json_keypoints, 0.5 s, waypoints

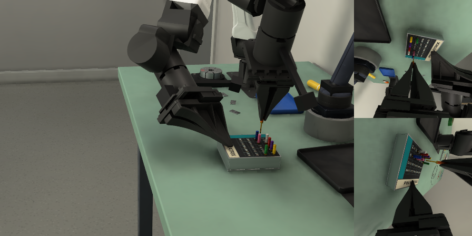R 238 82 34, -28 78 -56, -42 43 80, 0. L 180 91 85, -2 -40 -91, 100 -9 2, 4. Camera 487 815 397, -20 -90 -39, -98 20 3
{"right": {"points": [271.7, -11.3, 101.0, 241.7, 78.0, 25.8, 233.4, 86.5, 41.9]}, "left": {"points": [182.6, 139.2, 194.8, 192.3, 89.7, 85.3, 168.7, 91.8, 84.9]}}

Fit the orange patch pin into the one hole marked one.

{"right": {"points": [271.8, -11.4, 101.0, 241.9, 77.8, 25.9, 233.6, 86.4, 41.9]}, "left": {"points": [168.7, 123.0, 186.4, 175.8, 76.5, 75.5, 155.9, 78.1, 75.4]}}
